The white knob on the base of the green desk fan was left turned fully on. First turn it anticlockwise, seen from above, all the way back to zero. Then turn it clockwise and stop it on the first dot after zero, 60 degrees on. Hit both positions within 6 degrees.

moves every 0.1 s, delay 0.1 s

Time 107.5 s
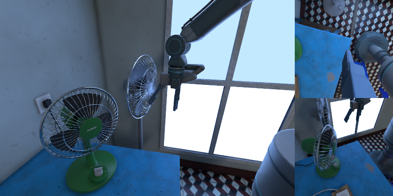C524 R525574384499600500598500479090e592457343

R501499499
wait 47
R497500497499502503490
R493501494497505505480
R489502491496508507500
R486503488495510509476
R482505485495513511500
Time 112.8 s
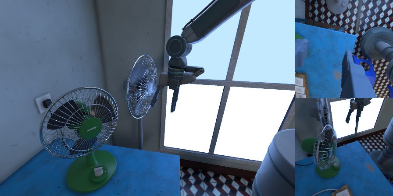C524 R520575380490599495594508468060e592456343

R479507484495515512490
R477509484495516511500
R477510484496516510500
R478512484497517509500
R479513483497518509500
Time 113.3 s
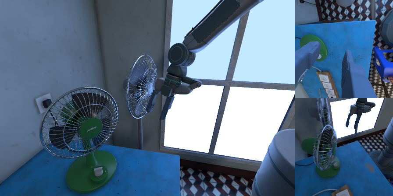C524 R508581372470595494578521441050e589457342

R480514483497518508500
R480515484498518507500
R481517484499518507500
R481518484499518507500
R483518484499519506500
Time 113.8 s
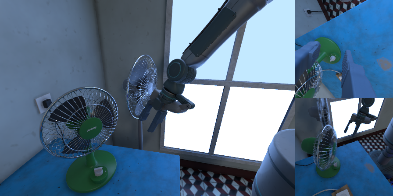C524 R497590364457590503551527419050e582461338

R483518484500519506500
R482518484501518507500
R482518485501518507500
R483517485502518507500
R483515486502518508500
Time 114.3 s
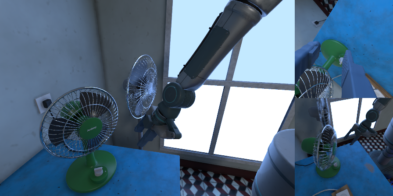C524 R488600356451585520518532407050e571468331

R482514486503517509500
R481514487503517510500
R480512487503516510500
R480510488503516511500
R480508488504515512500
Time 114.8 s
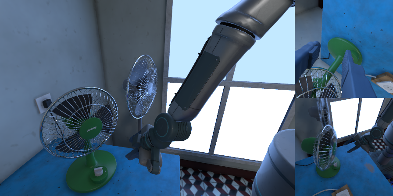C524 R477608350447574540482536409050e560479320

R479508488504515512500
R479506489504515513500
R479505490504514513500
R479504490504514513500
R479503491503514513500
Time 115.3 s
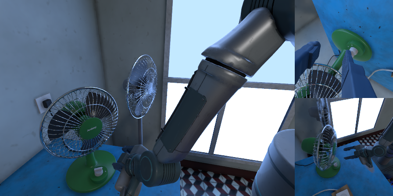C524 R465612344445559560451535420050e550493308

R479503492503514514500
R480502493503514514500
R481503493502515513500
R483503494501515512500
R484504496500515512500
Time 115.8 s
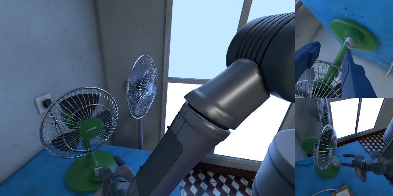C524 R455614339452544576424523439050e543511299

R485504498499516511500
R486506499497516510500
R488506500496516509500
R490506501495514508500
R492505501495512506500
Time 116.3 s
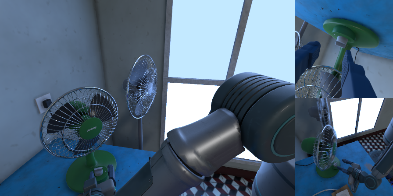C524 R447618338469542585407506464050e540531296

R495504502495509504500
R497502502496505503500
R499500502498502502500
hold
R501499501500500500500
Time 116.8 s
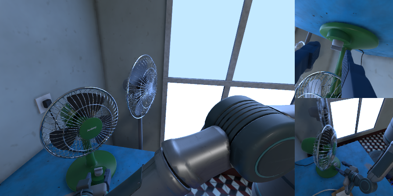C524 R445620339476546586404500473050e539539297

hold
hold
hold
hold
R502497501
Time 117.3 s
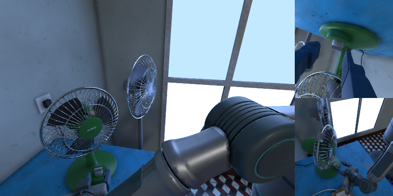C524 R445620339476545586404500473050e539539297

R502496501
R502496501
hold
hold
hold
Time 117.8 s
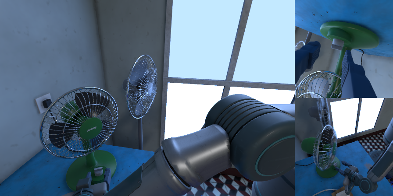C524 R445619339476545586404500472050e539538297

hold
hold
hold
hold
hold
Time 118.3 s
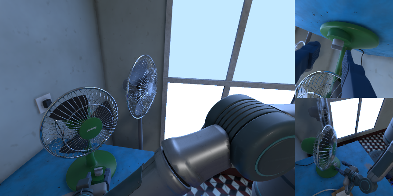C524 R445619339476545586404500473050e539538297

hold
hold
hold
hold
hold
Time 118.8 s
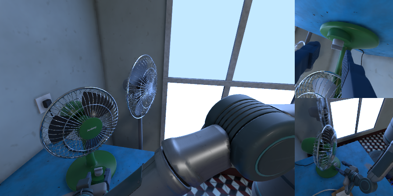C524 R445619339476545586404500473050e539538297

hold
hold
hold
hold
hold
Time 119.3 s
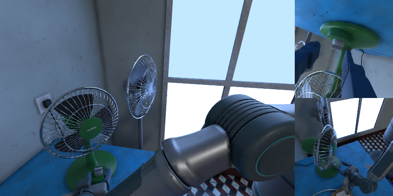C524 R445619339476545586404500473050e539538297

hold
hold
hold
hold
hold
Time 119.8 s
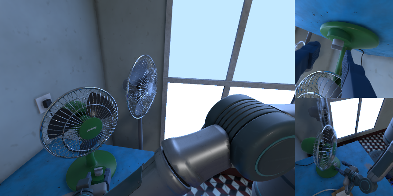C524 R445619339476545586404500473050e539538297

hold
hold
R500500507
R498502514
R496505519
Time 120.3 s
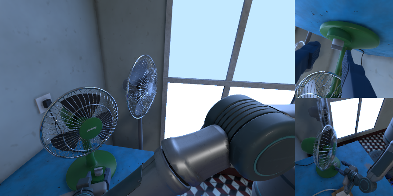C524 R444620342476546586404500473050e539539298

R495507519500500501500
R497507518
R498506515
R500504511
R502503508500500500490
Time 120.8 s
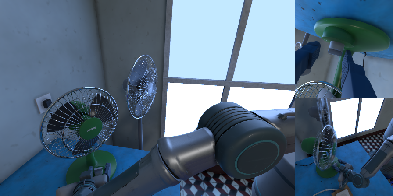C524 R442624350476545586404500473050e538545303

R503499506
R504499503
hold
hold
R502498500500500500460
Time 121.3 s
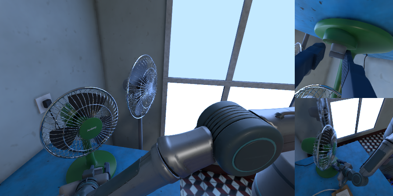C524 R443624351476545586404500473040e538544303

hold
hold
hold
hold
R501498501500498500500
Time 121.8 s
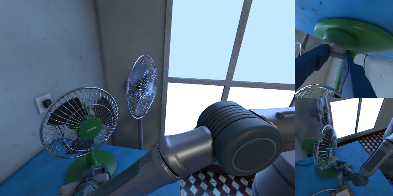C524 R443624351476545586404500473030e538544303

R501498500500496500500
R501498500500493500500
R501498499500490500500
R501498499500486499500
R501498498500484499500
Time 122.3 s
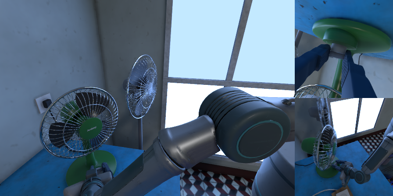C524 R443624350462544581409499458030e538534304

R502498498499483499500
R502498498499483499500
R502498498499483498500
R502498498500484498500
R502498498500484498500
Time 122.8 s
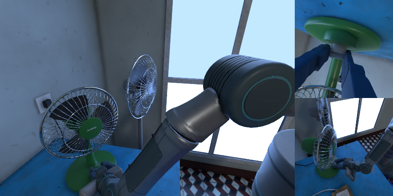C524 R443624349438544565428499431030e540520309

R503498498500483498500
R503498498500483498500
R503499499500483498500
R503499499500483498500
R503499499500483498500
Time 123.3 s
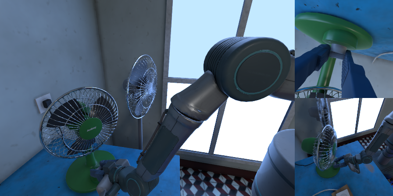C524 R443624347420544541454499411030e542514319

R504499499501484498500
R504499499501484498500
R504499500501483498500
R504499500501483499500
R504499500501484499500
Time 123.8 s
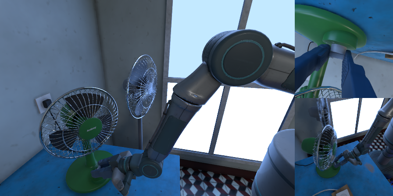C524 R444624346411545513485498401030e544511330

R504498500501484499500
R504498500501483499500
R504498500502483500500
R504498500502483500500
R504498501502483500500
